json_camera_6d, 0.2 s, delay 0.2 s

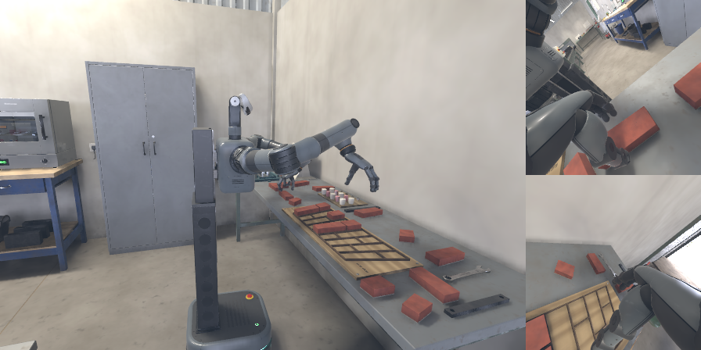R 402 41 1108, -2 98 22, 73 16 -66, 96, tips 17 -13 122, 29 106 123, 6 107 125, -18 107 121. L 153 87 1745, -1 98 22, 96 -5 26, 64, tips 17 -7 124, 27 -87 124, 6 -87 125, -13 -40 67. Base. Camera 530, 1 -98 -22
{"right": {"position": [0.402, 0.041, 1.108], "rotation": [0.679, -0.149, 0.719, 0.734, 0.162, -0.659], "gripper": 0.096, "thumb": [0.017, -0.013, 0.122], "index": [0.029, 0.106, 0.123], "middle": [0.006, 0.107, 0.125], "ring": [-0.018, 0.107, 0.121]}, "left": {"position": [0.153, 0.087, 1.745], "rotation": [-0.267, -0.210, 0.940, 0.964, -0.047, 0.263], "gripper": 0.064, "thumb": [0.017, -0.007, 0.124], "index": [0.027, -0.087, 0.124], "middle": [0.006, -0.087, 0.125], "ring": [-0.013, -0.040, 0.067]}, "base": [0.000, 0.000, 0.000]}

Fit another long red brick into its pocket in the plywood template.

{"right": {"position": [0.402, 0.041, 1.107], "rotation": [0.679, -0.149, 0.719, 0.734, 0.162, -0.659], "gripper": 0.096, "thumb": [0.017, -0.013, 0.122], "index": [0.029, 0.106, 0.124], "middle": [0.006, 0.107, 0.125], "ring": [-0.018, 0.107, 0.121]}, "left": {"position": [0.152, 0.097, 1.747], "rotation": [-0.270, -0.216, 0.938, 0.963, -0.053, 0.265], "gripper": 0.062, "thumb": [0.017, -0.009, 0.124], "index": [0.027, -0.085, 0.124], "middle": [0.006, -0.085, 0.125], "ring": [-0.013, -0.040, 0.067]}, "base": [0.000, 0.000, 0.000]}
